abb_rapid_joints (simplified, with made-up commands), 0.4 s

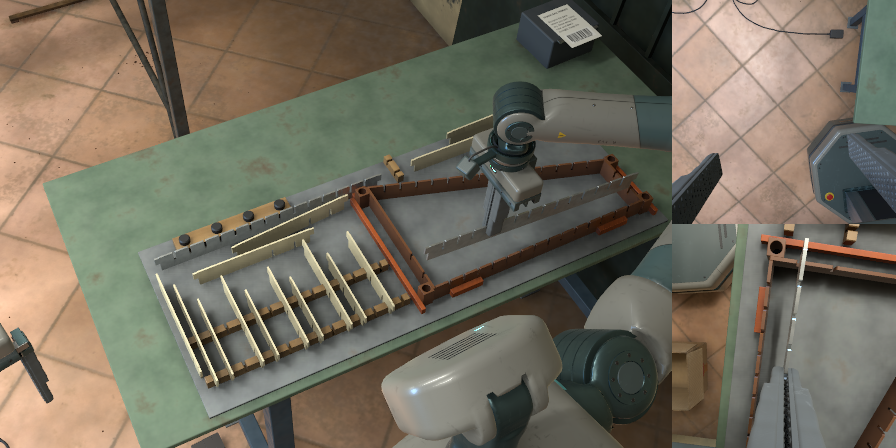R joints 128 81 -122 130 -82 91 -31, 413 -431 103, 1 1 -100, 98 -21 0, 2. L joints 129 60 -109 112 -67 97 -131, 505 363 238, 0 0 -100, 0 -100 0, 128. Torso joints 630. Base. Camera -139 324 1257, 49 -38 -79, -61 -79 0
T_ROB_R: MoveAbsJ [128.4,80.7,-121.7,129.6,-81.7,90.6,-30.5], v10, fine, tool0;
T_ROB_R: g_MoveTo 2.5;
T_ROB_L: MoveAbsJ [128.6,60.5,-109.4,111.7,-67.5,96.9,-130.5], v10, fine, tool0;
T_ROB_L: g_MoveTo 128.0;
Set_torso [629.6];
Set_base [0.0,0.0,0.0];

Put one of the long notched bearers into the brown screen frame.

T_ROB_R: MoveAbsJ [125.8,80.9,-122.7,130.1,-84.4,88.3,-30.3], v50, fine, tool0;
T_ROB_R: g_MoveTo 0.0;
